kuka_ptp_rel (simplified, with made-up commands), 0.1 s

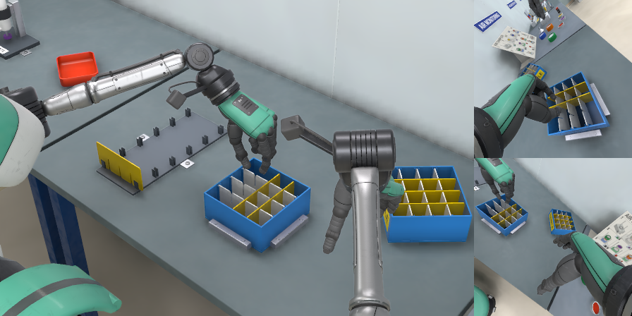R joints 95 70 -69 107 -94 78 -150, 521 -264 1025, -15 11 -98, 98 18 -13, 96, tips 15 -12 123, 21 106 124, 4 106 125, -13 107 122, -28 104 102. L joints 83 17 -60 55 94 -72 -51, 634 12 921, 2 -9 -100, -18 98 -9, 9, tips 15 -30 125, 15 -64 125, 6 -44 71, -10 -40 63, -22 -40 57. Torso joints 213. Base. Camera -129 -658 1739, 57 54 -62, 67 -74 -2

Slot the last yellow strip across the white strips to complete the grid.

R: PTP_REL {A1 0.02, A2 0.07, A3 0.04, A4 -0.02, A5 0.07, A6 0.00, A7 -0.08}
L: PTP_REL {A1 -1.25, A2 4.22, A3 -0.19, A4 6.06, A5 -1.55, A6 2.14, A7 5.57}
L: GRIP(8.2)
L: SET_middle({middle_x 0.1, middle_y 0.3, middle_z 1.4})
L: SET_ring({ring_x 0.0, ring_y -0.2, ring_z 1.3})
